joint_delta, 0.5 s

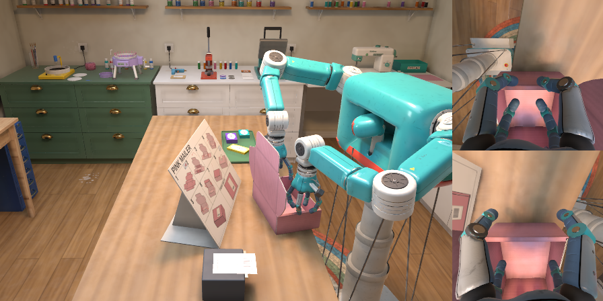R joints 97 41 -103 106 97 -62 -56, 408 -120 94, -1 -1 -100, -71 70 1, 118, tips 0 -66 123, 66 0 123, 0 65 123, -66 0 123. L joints 68 38 -66 107 -104 93 125, 405 115 95, 1 0 -100, 70 71 0, 44, tips 0 29 123, 29 0 123, 0 -29 123, -29 0 123. Torso joints 502. Base. Camera 907 1010 773, -24 -87 -43, -97 26 1

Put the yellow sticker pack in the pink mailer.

R508690464587502506516501t500500500i501500500m500500500r500500500 L434651571624504423458501t500500500i501500500m500500500r499500500 T499 B500500500
